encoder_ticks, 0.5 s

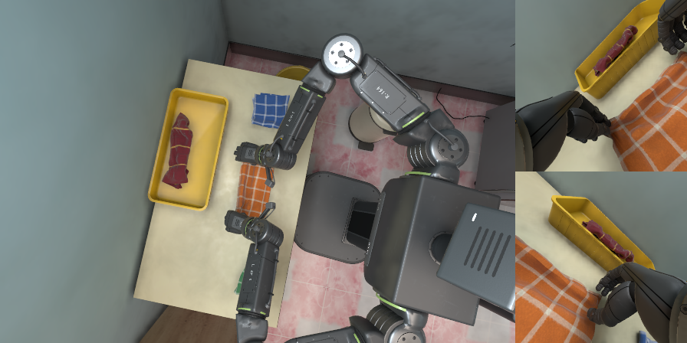R joints 91 37 -116 114 39 -65 96, 507 -105 36, 0 0 -100, 100 1 0, 30, tips 12 18 104, 18 61 106, 3 60 105, -11 61 103, -23 62 92. L joints 99 31 -123 118 42 -66 106, 488 83 51, 0 0 -100, -100 -1 0, 0, tips 13 -36 105, 19 -44 106, 6 -42 105, -10 -38 102, -23 -40 92. Torso joints 664. Base. Camera 443 -5 995, 2 -7 -100, -96 -27 0
3082,2469,726,3349,2489,1313,3143,30,12,18,104,18,61,106,3,60,105,-11,61,103,-23,62,92,3175,2398,649,3392,2527,1296,3255,0,13,-36,105,19,-44,106,6,-42,105,-10,-38,102,-23,-40,92,664,0,0,2048

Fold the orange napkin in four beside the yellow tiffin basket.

3041,2460,719,3322,2446,1327,3158,30,13,18,105,18,61,106,3,60,105,-11,61,102,-23,62,92,3174,2398,649,3392,2527,1296,3255,0,16,-68,88,16,-25,98,4,-33,100,-10,-38,102,-24,-40,92,664,0,0,2048
